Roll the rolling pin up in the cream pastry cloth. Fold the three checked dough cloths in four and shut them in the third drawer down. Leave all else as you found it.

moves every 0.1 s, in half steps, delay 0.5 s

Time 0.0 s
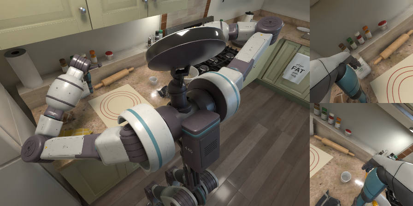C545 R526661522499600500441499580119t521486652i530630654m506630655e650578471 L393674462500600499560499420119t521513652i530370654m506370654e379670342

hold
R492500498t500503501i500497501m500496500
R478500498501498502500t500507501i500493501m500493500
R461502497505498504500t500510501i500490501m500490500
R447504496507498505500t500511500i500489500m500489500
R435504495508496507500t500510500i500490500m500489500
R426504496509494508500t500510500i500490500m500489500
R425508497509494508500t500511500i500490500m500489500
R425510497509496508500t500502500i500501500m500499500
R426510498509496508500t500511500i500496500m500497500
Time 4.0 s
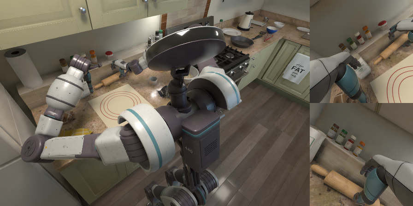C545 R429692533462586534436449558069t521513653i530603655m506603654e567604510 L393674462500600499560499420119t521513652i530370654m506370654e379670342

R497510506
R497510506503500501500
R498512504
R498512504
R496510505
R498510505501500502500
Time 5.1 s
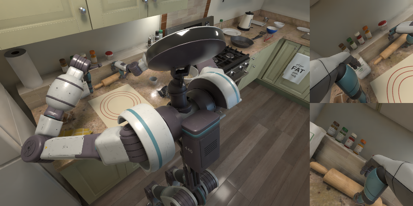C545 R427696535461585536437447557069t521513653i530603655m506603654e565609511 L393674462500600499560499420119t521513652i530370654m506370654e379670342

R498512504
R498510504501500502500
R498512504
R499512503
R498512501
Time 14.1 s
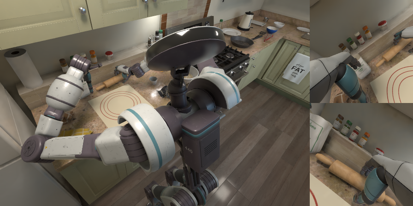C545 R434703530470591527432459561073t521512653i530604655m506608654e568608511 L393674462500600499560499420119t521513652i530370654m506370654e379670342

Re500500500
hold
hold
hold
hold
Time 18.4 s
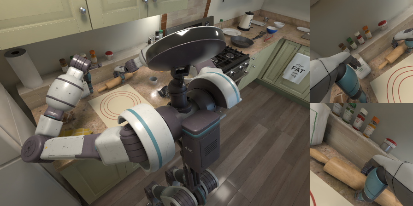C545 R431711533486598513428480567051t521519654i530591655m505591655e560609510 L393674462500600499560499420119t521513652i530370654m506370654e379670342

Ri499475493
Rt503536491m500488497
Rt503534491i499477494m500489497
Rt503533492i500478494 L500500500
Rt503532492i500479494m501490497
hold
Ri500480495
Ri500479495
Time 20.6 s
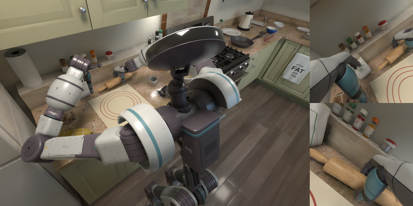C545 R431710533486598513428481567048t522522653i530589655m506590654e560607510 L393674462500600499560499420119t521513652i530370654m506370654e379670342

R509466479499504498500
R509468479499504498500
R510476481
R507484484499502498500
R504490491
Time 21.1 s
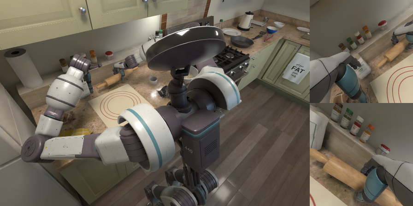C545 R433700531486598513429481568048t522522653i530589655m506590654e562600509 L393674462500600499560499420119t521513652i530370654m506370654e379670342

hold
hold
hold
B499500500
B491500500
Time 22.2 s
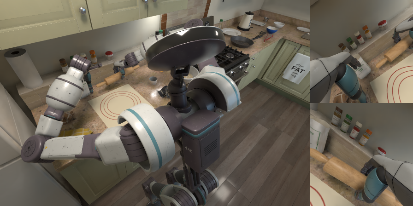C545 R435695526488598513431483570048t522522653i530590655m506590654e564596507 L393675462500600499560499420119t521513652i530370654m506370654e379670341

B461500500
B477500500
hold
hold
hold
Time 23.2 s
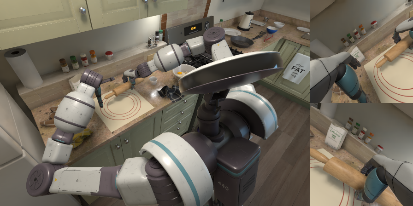C545 R456694496488598513430482570048t522522653i530589655m506590654e585596478 L415674432500600500560500420119t521514652i530370654m506370654e401670312

Rt504532492
hold
hold
B500503500
B500511500
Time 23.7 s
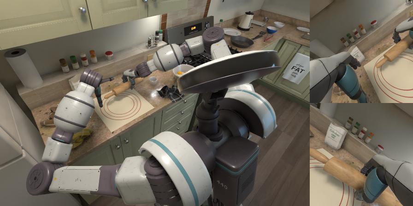C545 R457694496488598513430482570048t522522653i530589655m506590654e585596478 L415674431500600500560500420119t521514652i530370654m506370654e401670312

B500519500
B500526500
B500531500
B500532500
B500529500
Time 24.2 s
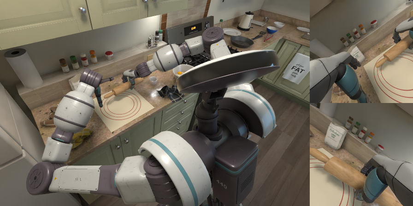C545 R456694496488598513430482570048t523522653i530590655m506590654e584596477 L415674431500600499560499420119t521514652i530370654m506370654e400670311

B500523500
B500515500
hold
hold
hold
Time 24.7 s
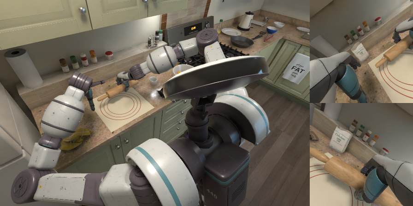C545 R445694488488598513430482570047t523522653i530590655m506590654e575596470 L404674423500600499560499420119t521514652i530370654m506370654e390670304

R507496492 B500501500
R505496481500502500500
R506498467499504498500
R511502462497504499500
R515506462497504499500
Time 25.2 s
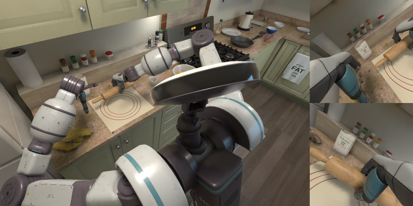C545 R440694484488598513430483570047t523522653i530590655m506590654e569596466 L398674419501600500560499420119t521514652i530370654m506370654e384670300

R518510462496504498500
R515512462496506498500
R512514464497506499500t502532492
R510516465499504498500
R510520469499504498500
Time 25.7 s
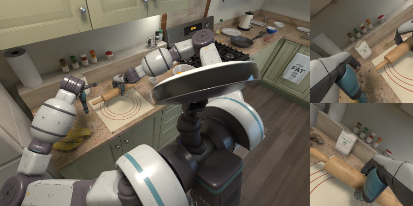C545 R441695478489599512432483571047t523522653i530590655m506590654e569596466 L398674419500600499560499420119t521514652i530370654m506370654e384670299

R509524474
R507528480
R506524485
R503518489500502500500
hold
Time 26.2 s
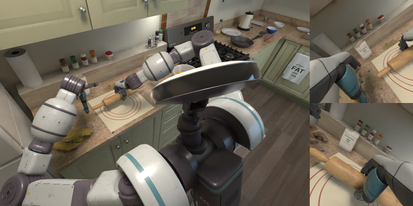C545 R445700468490599511435485575047t523522653i530590655m506590654e568598466 L398674419500600499560499420119t521514652i530370654m506370654e384670300

hold
hold
hold
hold
hold
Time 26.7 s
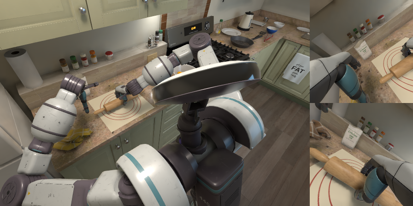C545 R447706464491599511437486576047t523522653i530590655m506590654e566602467 L398674419500600499560499420119t521514652i530370654m506370654e384670300

R502498499
hold
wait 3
R500498500
R500500500
R500504500
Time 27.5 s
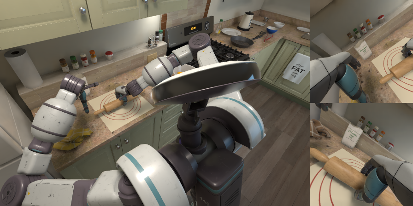C545 R447707464491599511437486576047t523522653i530590655m506590654e566602467 L398674419500600499560499420119t521514652i530370654m506370654e384670300

R500506500t501532492
R499506498
R499506498
R502506499
R502508499
R502508499
R500506500
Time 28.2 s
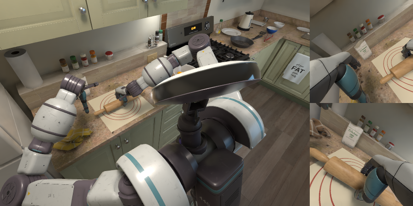C545 R447708464491599511437486576047t522522653i530590655m506590654e566603467 L398674419500600499560499420119t521514652i530370654m506370654e384670300

R500504500
hold
R502500499
R502496499
hold
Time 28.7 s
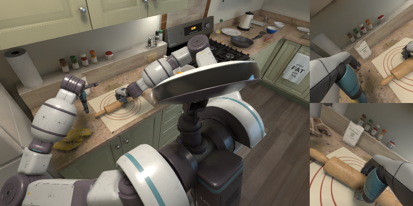C545 R447711464491599511436486576047t522522653i530590655m506590654e565605467 L398674419500600499560499420119t521514652i530370654m506370654e384670300

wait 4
R500500500t501518497i499488498m500494499
Rt500502500i500499500m500499500
Rt500499500i500501500m500501500
hold
Rt500500499i500501500m500501500
Ri500501500m500501500
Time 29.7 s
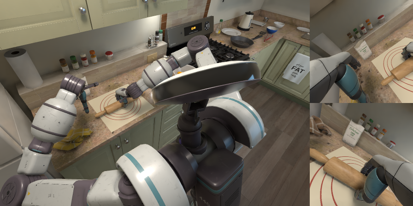C545 R447711464491599511437486576048t522522653i530590655m506590654e565605467 L398674419500600499560499420119t521514652i530370654m506370654e384670300

Rt500497500i500504500m500505500
Rt500494500i500510499m500508500
Rt500491500i500511499m500510500
Ri500510500m500509500
hold
Rt500499500
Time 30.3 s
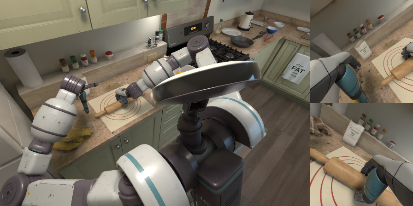C545 R447711464491599511437486576053t522519653i530592655m506592655e565605467 L398674419500600499560499420119t521514652i530370654m506370654e384670300

hold
hold
hold
hold
hold
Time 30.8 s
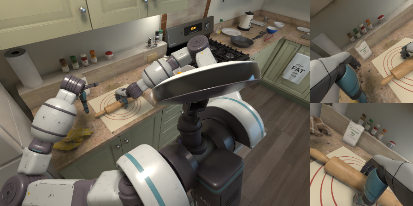C545 R447711464491599511437486576075t522510653i530606655m506605655e565605467 L398674419500600499560499420119t521514652i530370654m506370654e384670300

hold
R500492500
R500484500
R500472500
R502466499
R503460498
R504460495499498498500
R504460495498498497500
R508458498496500498500
R516460496495500496500
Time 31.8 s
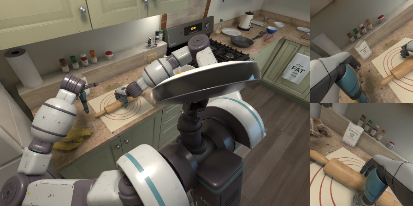C545 R447708464491599511437486576075t522510653i530606655m506605655e566601467 L398674419500600499560499420119t521514652i530370654m506370654e384670300

R522462494495500496500
R524466493495500496500
R525472495495500496500e528482496
R520478495e528498500
R516484496498500497500e525510504
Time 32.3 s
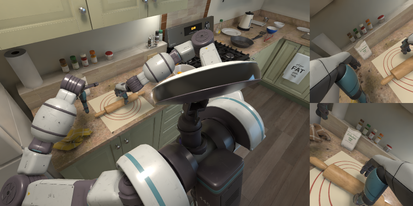C545 R448697463492599509436488576075t522510653i530606655m506605655e570594465 L398674419500600499560499420119t521514652i530370654m506370654e384670300

R508492498e511510503
Re503502501
hold
hold
hold
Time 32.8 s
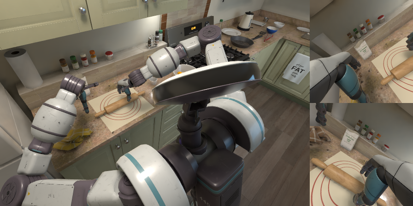C545 R454690461495600506435492576075t522510653i530606655m506605655e577591465 L398674419500600499560499420119t521514652i530370654m506370654e384670300

hold
hold
hold
hold
R501498502
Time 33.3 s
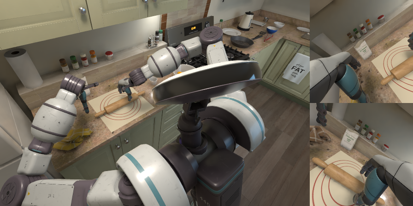C545 R455689461496600505435493576075t522510653i530606655m506605655e578591465 L398674419500600499560499420119t521514652i530370654m506370654e384670299

R502498503
R506498506
R509496508
R514494513502502499500e511486496
R518492515e513484495
R522492518503500498500e520486495
R524486523504500500500e529484495
R533494525503502498500e529486495
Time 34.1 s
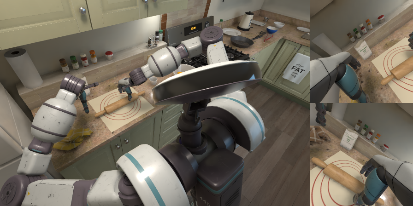C545 R456689462496600505435493576075t522510653i530606655m506605655e579591465 L398674419500600499560499420119t521514652i530370654m506370654e384670299

R535484529504504500500e533484493
R539486528506502499500e536480491
R545486530505502497500e541484491
R547482533505502497500e547484490
R552480535504504500500e549480486
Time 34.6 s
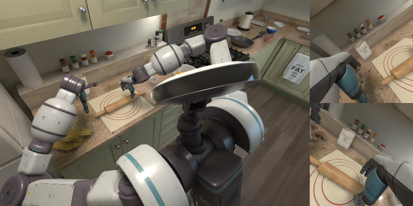C545 R461687467497600508436492576075t522510653i530606655m506605655e585587464 L398674419500600499560499420119t521514652i530370654m506370654e384670300

R555484533504504500500e553478484
R558480534504504500500e556480482
R562482532503504498500e558484481
R563480531503504498500e562486479
R566482527503504498500e561488477
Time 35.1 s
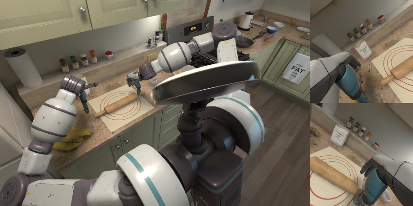C545 R472682475498599513438489577075t522510653i530606655m506605655e596583461 L398674419500600500560499420119t521514652i530370654m506370654e384670299

R568482526e566490474
R568482523503504501500e568494473
R568486519503504501500e569498472
R566488515501504502500e568502471
R566492511501502502500e570508470
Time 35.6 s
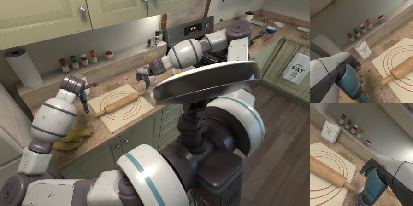C545 R488677483498599516440486579075t522510653i530606655m506605655e612579456 L398674419500600499560499420119t521514652i530370654m506370654e384670300

R564492507499502503500e574512468
R561496502500502504500e569516468
R557502495498502505500e567524469
R552502491497500506500e568528466
R546504488497498506500e566536467
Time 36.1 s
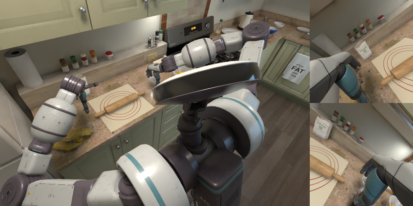C545 R504674488498598518443484580075t522510653i530606655m506605655e627579450 L398674419500600499560499420119t521514652i530370654m506370654e384670300

R540508482497498506500e558540469
R533508477496498509500e558546469
R526510476496498509500e551552473
R522510478498498508500e548558475
R522510483498500508500e544564475
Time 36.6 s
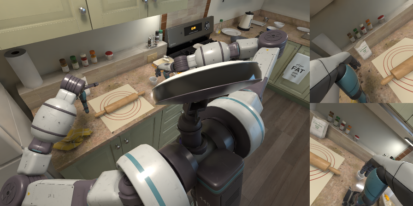C545 R521673487492598517444482581075t522510653i530606655m506605655e650587440 L398674419500600500560499420119t521514652i530370654m506370654e384670299

R520506491498502505500e543570478
R521506497502506503500e531574482
R518510499501508502500e527578487
R512510500501508502500e515582489
R506508499e510580494
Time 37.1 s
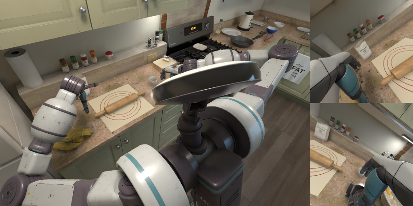C545 R527676482485598514444479580075t522510653i530606655m506605655e661598434 L398674419500600499560499420119t521514652i530370654m506370654e384670300

R501512493500504500500e504584495
R490506490501504502500e498584501
R483506487e490584506
R475506484e479586512
R471512482498498501500
